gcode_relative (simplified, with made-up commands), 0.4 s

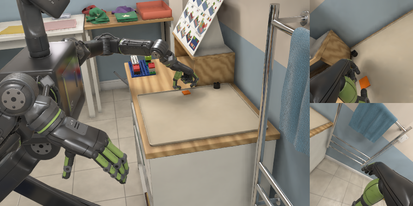R 240 -440 243, 0 0 -100, 100 0 0, 96, tips 15 -12 123, 21 106 124, 4 106 125, -13 107 122, -28 104 102. L 493 374 28, 1 -8 -100, -96 -28 1, 27, tips 17 -18 107, 16 -76 108, 6 -43 74, -10 -40 66, -21 -39 59. Base. Camera 391 -976 679, -3 88 -47, 100 0 -6

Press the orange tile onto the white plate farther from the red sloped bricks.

T2 G91 G1 X-0.2 Y0.8 Z-1.3 A0.0 B0.0 C0.0 S26.7
